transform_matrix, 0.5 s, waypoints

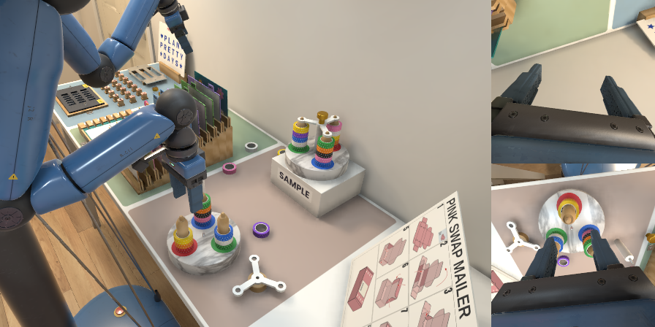R 232 -227 1029, 2 1 -100, -7 100 1, 54. L 573 350 1166, 44 11 -89, 36 89 29, 94. Base. Camera -50 -795 1573, 50 64 -58, 79 -61 1
right matrix: -0.997 -0.073 0.021 0.232 -0.073 0.997 0.008 -0.227 -0.021 0.006 -1.000 1.029; gripper: 0.054
left matrix: -0.825 0.356 0.438 0.573 0.443 0.889 0.113 0.350 -0.350 0.288 -0.892 1.166; gripper: 0.094
base: 0.000 0.000 0.000

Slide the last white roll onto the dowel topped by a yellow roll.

right matrix: -0.940 -0.317 0.129 0.391 -0.308 0.948 0.083 -0.186 -0.149 0.039 -0.988 1.014; gripper: 0.057
left matrix: -0.826 0.356 0.437 0.574 0.443 0.889 0.113 0.349 -0.349 0.287 -0.892 1.166
